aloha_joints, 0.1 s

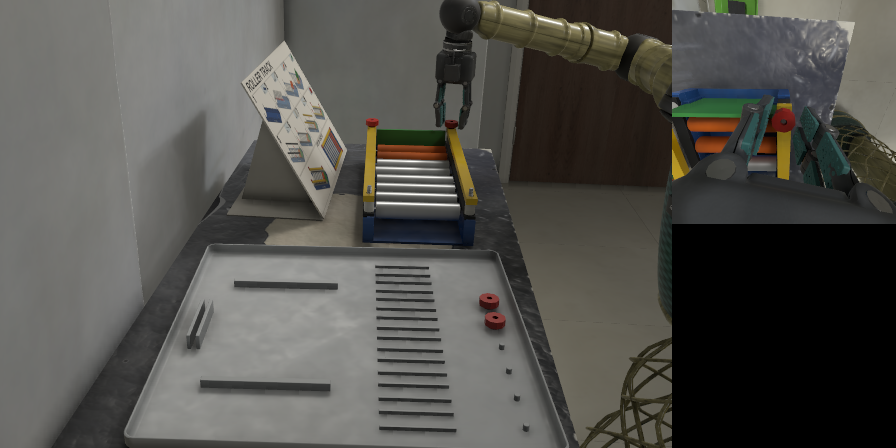R joints 111 104 82 123 -87 -104 129, 436 -618 875, 0 0 -100, -94 34 0, 38. Torso joints 480. Base. Camera 720 989 1335, -1 -91 -41, -100 1 1
[1.946, 1.823, 1.439, 2.140, -1.520, -1.816, 2.249, 0.34, 0.480, 0.000, 0.000, 0.000]

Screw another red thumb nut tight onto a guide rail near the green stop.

[1.952, 1.821, 1.435, 2.138, -1.520, -1.818, 1.814, 0.34, 0.480, 0.000, 0.000, 0.000]
